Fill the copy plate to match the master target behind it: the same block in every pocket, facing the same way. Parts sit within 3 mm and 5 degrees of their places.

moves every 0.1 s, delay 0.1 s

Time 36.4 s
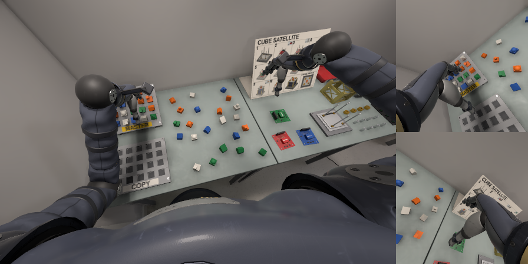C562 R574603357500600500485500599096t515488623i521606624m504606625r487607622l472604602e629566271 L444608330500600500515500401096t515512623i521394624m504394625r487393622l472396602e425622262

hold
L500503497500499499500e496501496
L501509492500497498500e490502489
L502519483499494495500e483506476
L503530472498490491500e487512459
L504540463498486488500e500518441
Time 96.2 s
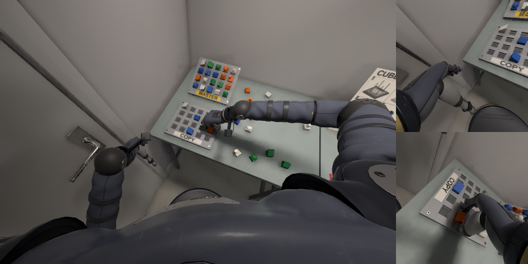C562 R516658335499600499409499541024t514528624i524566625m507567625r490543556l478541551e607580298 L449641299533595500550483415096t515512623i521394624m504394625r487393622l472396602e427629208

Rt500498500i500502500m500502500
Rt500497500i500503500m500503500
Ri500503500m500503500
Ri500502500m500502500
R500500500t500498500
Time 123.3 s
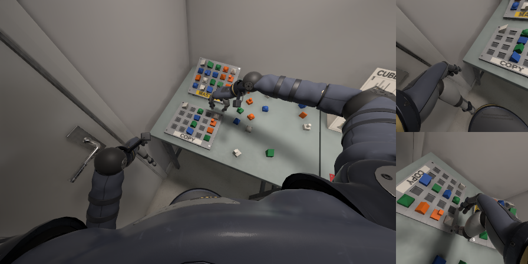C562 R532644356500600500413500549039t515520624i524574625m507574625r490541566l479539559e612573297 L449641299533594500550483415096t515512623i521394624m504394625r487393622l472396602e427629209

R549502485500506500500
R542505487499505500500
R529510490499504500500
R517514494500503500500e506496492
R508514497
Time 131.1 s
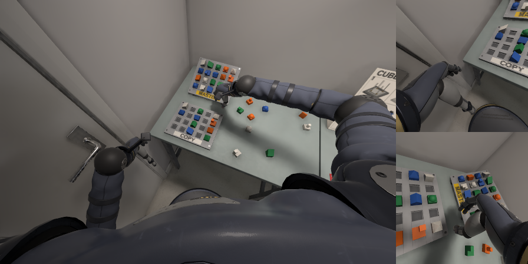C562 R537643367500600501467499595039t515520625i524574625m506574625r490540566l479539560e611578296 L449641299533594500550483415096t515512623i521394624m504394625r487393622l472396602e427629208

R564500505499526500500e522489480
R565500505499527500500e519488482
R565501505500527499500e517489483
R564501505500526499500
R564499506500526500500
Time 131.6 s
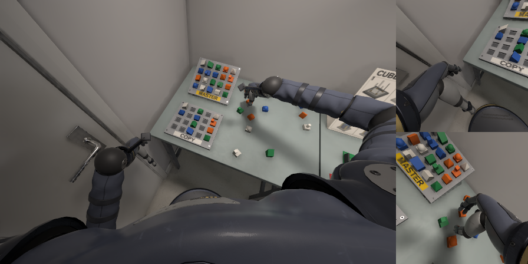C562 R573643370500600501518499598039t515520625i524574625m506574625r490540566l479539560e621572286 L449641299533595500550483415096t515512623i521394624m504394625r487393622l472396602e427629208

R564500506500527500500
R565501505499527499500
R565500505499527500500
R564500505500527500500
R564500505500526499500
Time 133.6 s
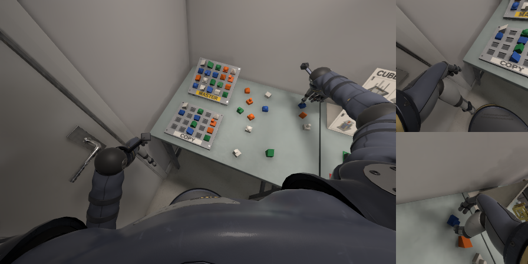C562 R651653375500600500596500527039t515520625i524574625m506574625r490540566l479539560e614578293 L449642299533595500550483415096t515512623i521394624m504394625r487393622l472396602e427629208

R500516500t500505500i500496500m500496500
R500512500500500500500t500506500i500490500m500490500
R500508500i500495500m500495500
Rt500505500i500495500m500495500
Rt500505500m500497500
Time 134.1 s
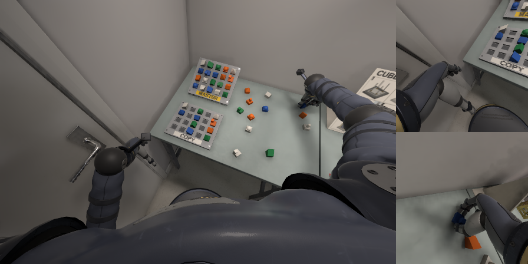C562 R650660375500600500596500527027t515525625i524567625m506567625r490540566l479539560e611581294 L449642299533595500550483415096t515512623i521394624m504394625r487393622l472396602e427629208

Rt500505498i499497499m500497499
Rt501511497i499494499m500495498r500500497l501500497
Rt501517495i499492498m500492497
R500495500r500500497
R500488500t501517495i499491497m499491497r500500497l501500497
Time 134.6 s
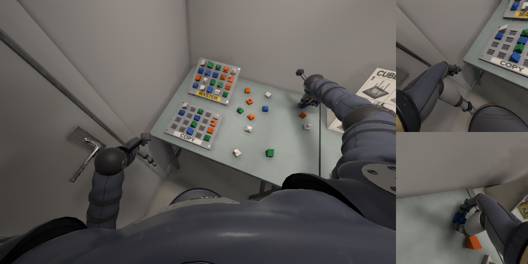C562 R650660374500600500596500527023t515527624i524565625m507565625r490540563l479539557e611580294 L449642299533595500550483415096t515512623i521394624m504394625r487393622l472396602e427629208

R500480500
R498476499r500500497l500500498
R493475498m500492497r500501497l500500498
R484478496500499500500e514485490
R469484492500498500500r500501498l500501498
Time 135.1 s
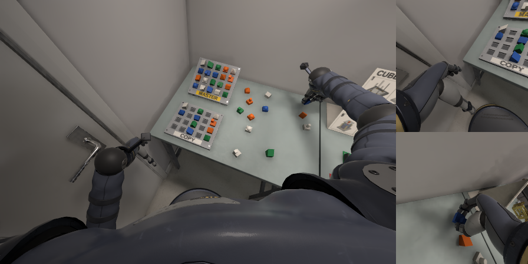C562 R648648374500600500596500527023t515527624i524565625m506565625r490541559l479539554e618574289 L449642299533595500550483415096t515512623i521394624m504394625r487393622l472396602e427629208

R455489487500498501500
R444494484499497501500r499501498
R437497483499496500500
R433499483499496500500r500501499l500501499
R432500483499497501500e495504505
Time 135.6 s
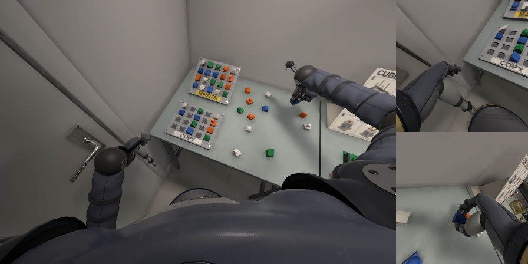C562 R620643367501600501595499532023t515527624i524565625m506565625r490542557l479540552e621572285 L449641299533595500550483415096t515512623i521394624m504394625r487393622l472396602e427629209

R432500482500497501500e491506510
R433500482500496501500e487512512
R432501482499496501500e483515515
R432501483499496500500e478516519
R433501483499496500500e473518521
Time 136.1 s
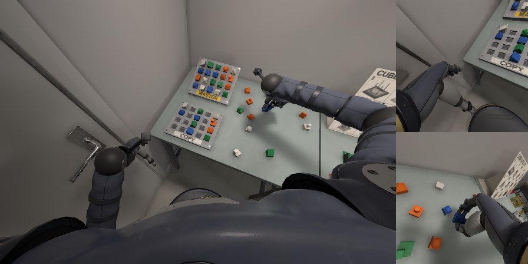C562 R583643358500600501592500538023t515527624i524565625m506565625r490542556l478541551e613578292 L449641299533595500550483415096t515512623i521394624m504394625r487393622l472396602e427629209

R434501483499497500500e470519521
R440502484500497500500e469518519
R449503486500497500500
R465507490
R479511494499499501500
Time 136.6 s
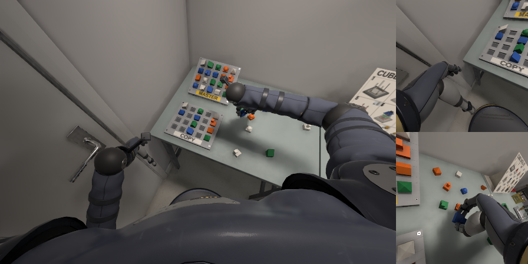C562 R553644350501600501590499544023t515527624i524565625m506565625r490542556l478541551e600586301 L449641299533595500550483415096t515512623i521394624m504394625r487393622l472396602e427629208

R491516497
R497520499
R500522500t502517496r499501499l500501500
R500521500
R500516500
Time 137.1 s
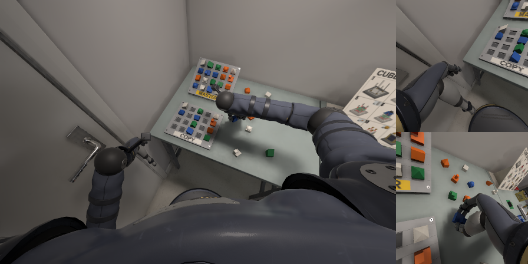C562 R548655349500600500590500544023t515527624i524565625m506565625r490543556l478542551e595593301 L449641299533595500550483415096t515512623i521394624m504394625r487393622l472396602e427629208

R500511500e498501500
R500507500
R500504500t502513497i499494499m499494498
Rt501504499i500498499m500498499
R500501500t500499500i500501500m500501500
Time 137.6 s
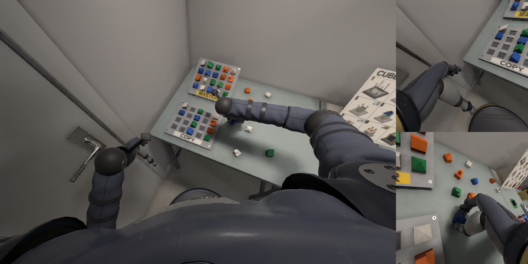C562 R548660349500600500590500544023t515527624i524565625m506565625r489543556l478542551e594594301 L449642299533595500550483415096t515512623i521394624m504394625r487393622l472396602e427629208

Rt499498500i500502500m500502500
Rt500497500i500503500m500503500
Rt500496500i500504500m500504500
Rt500495500i500506500m500506500r500498504l501498503
Rm500505500r500499504l500499503
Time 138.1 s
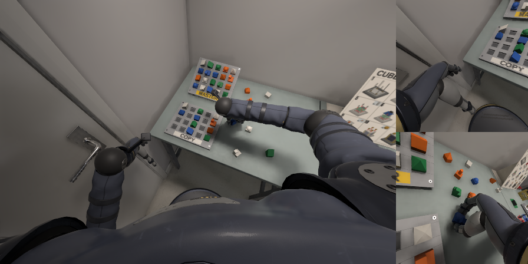C562 R548660349500600500590500544034t515521625i524571625m506571625r490542557l478541552e594594300 L449642299533595500550483415096t515512623i521394624m504394625r487393622l472396602e427629208

Rt500498500r500498507l500499504
Rr500500504
Rr500501503
Rr500500502l501498503
Rr500500502l501498503
Rl501499503
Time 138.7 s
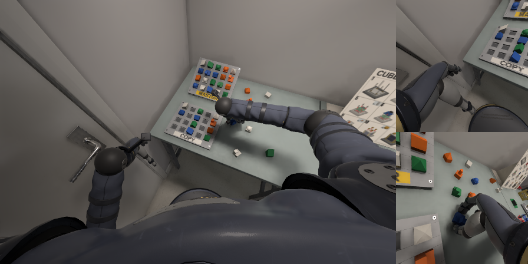C562 R548660349500600500590500544039t515519625i524573625m506574625r490542563l478540556e594594300 L449642299533595500550483415096t515512623i521394624m504394625r487393622l472396602e427629208

Rr500499501
R500498500
R500494500r500499501
R500487500
R500477500
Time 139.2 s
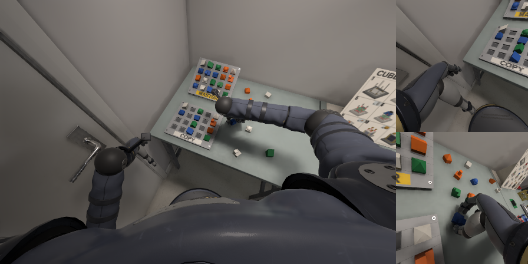C562 R548657349500600500590500544039t515519625i524573625m506574625r490540566l479539559e594593301 L449642299533595500550483415096t515512623i521394624m504394625r487393622l472396602e427629208

R501470500500499500500
R506473503500497500500
R513480506500493500500
R525488511500486500500e528479492
R537493516500479500500e537474484
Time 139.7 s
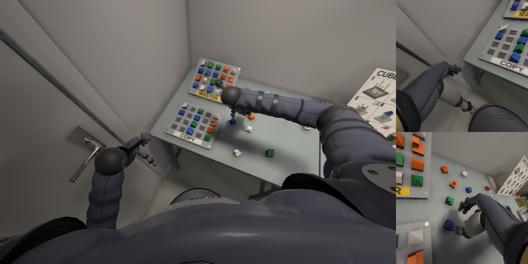C562 R554645351500600500584500555039t515519625i524573625m506574625r490540566l479539559e603585300 L449642299533594500550483415096t515512623i521394624m504394625r487393622l472396602e427629208

R547497520500474500500e542471475
R553498523500470500500
R555499524500469500500
R554501524501469500500
R549503522501472501500
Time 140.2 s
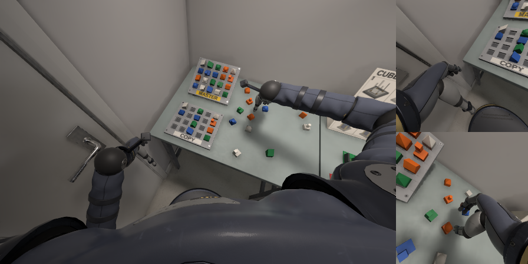C562 R581644363501600499542500591039t515519625i524573625m506574625r490540566l479539559e623570284 L449641299533594500550483415096t515512623i521394624m504394625r487393622l472396602e427629209

R542505519500476501500
R530509513501483500500
R518513508501490500500
R508513504501495500500
R502511502
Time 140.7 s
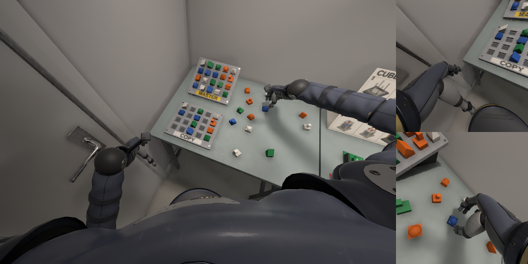C562 R596648369500600500516500599039t515519625i524573625m506574625r490540566l479539559e626567279 L449641299533595500550483415096t515512623i521394624m504394625r487393622l472396602e427629208

R500507500500500500500
hold
hold
R500506500
R499514499
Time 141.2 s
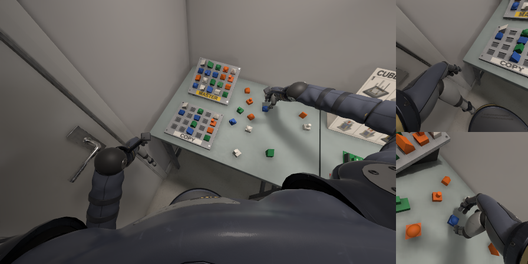C562 R596652370500600500515500599039t515519625i524573625m506574625r490540566l479539559e625569280 L449641299533595500550483415096t515512623i521394624m504394625r487393622l472396602e427629209

R499518499
R500517500t500505500i500496500m500496500
R500512500t500506500i500495500m500495500
R500507500i500495500m500495500e498500503
R500504500t500505500i500495500m500495500
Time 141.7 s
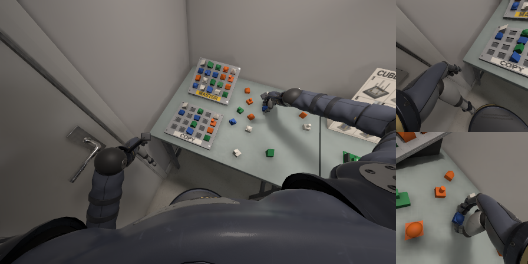C562 R596659369500600500515500599029t515525625i524569625m506569625r490540566l479539559e623572282 L449641299533595500550483415096t515512623i521394624m504394625r487393622l472396602e427629208

Rt500505500i500495500m500495500
Rt500501500i499500500m500499500
Rt500507498i499498499m500498499r500500499l500500499
R500499499t501514496i499495498m500495497r500500497l501500497
R500495500t501517495i499492498m500493497
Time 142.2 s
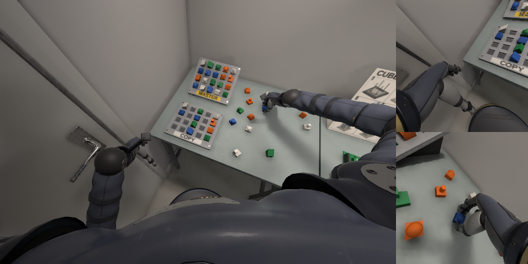C562 R596660369500600500515500599024t515528624i524567625m506567625r490540565l479539558e623572282 L449642299533595500550483415096t515512623i521394624m504394625r487393622l472396602e427629208

R500488500t501515496r500500497l501501497
R500480500t501515496i499491498m499492498r500500497l501501497
R499476499500499500500
R493475498500498500500r500501497l500500498
R485478497500495500500
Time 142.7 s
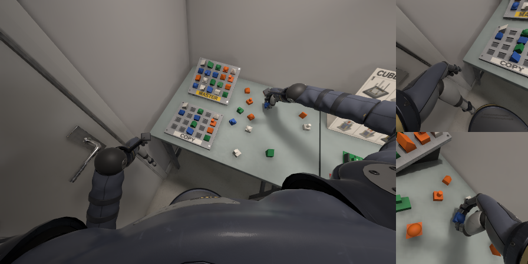C562 R595649369500600500514500599023t515528624i524566625m506566625r490540560l479540554e626567280 L449642299533595500550483415096t515512623i521394624m504394625r487393622l472396602e427629208

R470484494500491500500m500492497r500501497l500500498
R457489491500487500500
R445494488500484500500
R439497486499481500500t501516495r500501499l500501499
R437498485499480500500e488507517
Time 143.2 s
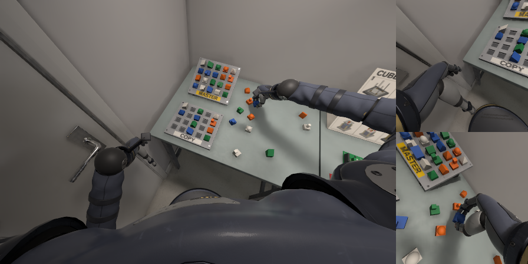C562 R570644364500600500488500599023t515528624i524566625m506566625r490541557l479540552e624569283 L449642299533595500550483415096t515512623i521394624m504394625r487393622l472396602e427629208

R437499485500481500500e485508520
R436499485500481501500r500501499l500501499e483510521
R436499485500480501500e479511523
R437500486500480500500
R437500486500481500500
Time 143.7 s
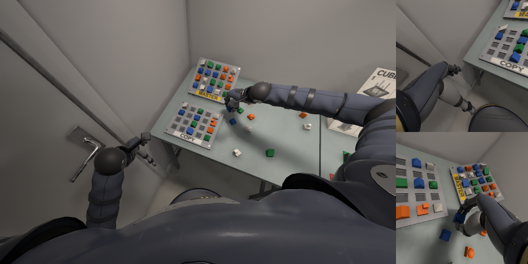C562 R535643357500600500452500588023t515528624i524566625m506566625r490543556l478542551e613574295 L449641299533595500550483415096t515512623i521394624m504394625r487393622l472396602e427629209

R436500485500481501500
R436500485500481501500
R437500485500481500500e461506527
R437499485500481500500
R437500486500481500500
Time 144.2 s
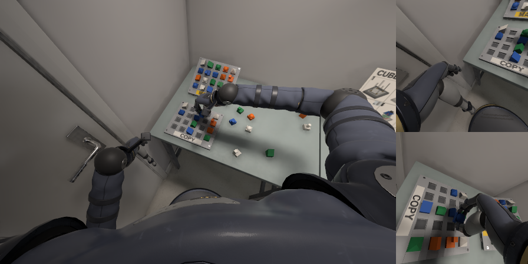C562 R499643349500600500424500565023t515528624i524566625m506566625r490543556l478542551e593579309 L449641299533595500550483415096t515512623i521394624m504394625r487393622l472396602e427629208

R438501486500481500500
R444501487500482501500
R452502488500485501500e460500513
R466505492500490500500
R480507496500494500500
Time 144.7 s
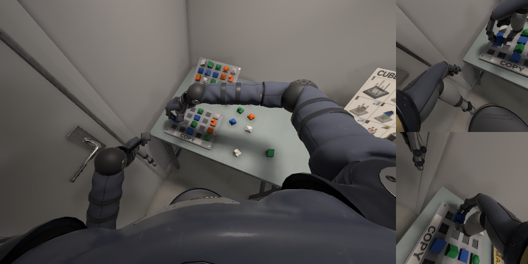C562 R471645343500600500408500539023t515528624i524566625m506566625r490543556l478542551e571580318 L449641299533595500550483415096t515512623i521394624m504394625r487393622l472396602e427629209

R492513498500497501500
R499518499
R501517499
R500514500
R499509500
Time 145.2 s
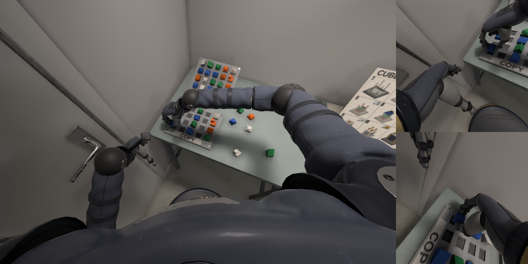C562 R469652342500600500407500537023t515528624i524566625m506566625r490543556l478542551e568584317 L449641299533595500550483415096t515512623i521394624m504394625r487393622l472396602e427629209

R500505500
hold
hold
hold
R501502500501501500500
R501505500501502501500
